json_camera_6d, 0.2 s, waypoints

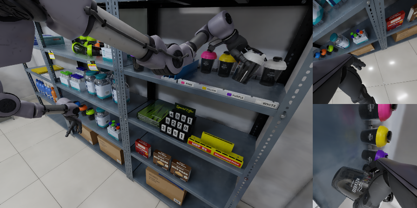R 410 -176 641, 57 81 -16, 47 -16 87, 76, tips 15 1 125, 25 91 126, 5 92 125, -15 99 122, -37 87 109. L -558 198 961, -22 97 4, -15 0 -99, 96, tips 15 12 123, 26 -105 124, 5 -106 125, -16 -106 122, -40 -102 103. Base. Camera 1529, 3 -86 -50
{"right": {"position": [0.410, -0.176, 0.641], "rotation": [-0.673, 0.571, 0.470, 0.472, -0.158, 0.867], "gripper": 0.076, "thumb": [0.015, 0.001, 0.125], "index": [0.025, 0.091, 0.126], "middle": [0.005, 0.092, 0.125], "ring": [-0.015, 0.099, 0.122], "little": [-0.037, 0.087, 0.109]}, "left": {"position": [-0.558, 0.198, 0.961], "rotation": [0.964, 0.224, -0.145, -0.149, 0.003, -0.989], "gripper": 0.096, "thumb": [0.015, 0.012, 0.123], "index": [0.026, -0.105, 0.124], "middle": [0.005, -0.106, 0.125], "ring": [-0.016, -0.106, 0.122], "little": [-0.040, -0.102, 0.103]}, "base": [0.000, 0.000, 0.000]}

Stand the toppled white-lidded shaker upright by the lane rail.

{"right": {"position": [0.442, -0.172, 0.637], "rotation": [-0.729, 0.608, 0.314, 0.244, -0.199, 0.949], "gripper": 0.061, "thumb": [0.015, 0.013, 0.124], "index": [0.025, 0.085, 0.125], "middle": [0.005, 0.089, 0.125], "ring": [-0.015, 0.096, 0.122], "little": [-0.036, 0.088, 0.109]}, "left": {"position": [-0.559, 0.198, 0.961], "rotation": [0.964, 0.225, -0.144, -0.149, 0.003, -0.989], "gripper": 0.096, "thumb": [0.015, 0.012, 0.123], "index": [0.026, -0.105, 0.124], "middle": [0.005, -0.106, 0.125], "ring": [-0.016, -0.106, 0.122], "little": [-0.040, -0.102, 0.103]}, "base": [0.000, 0.000, 0.000]}
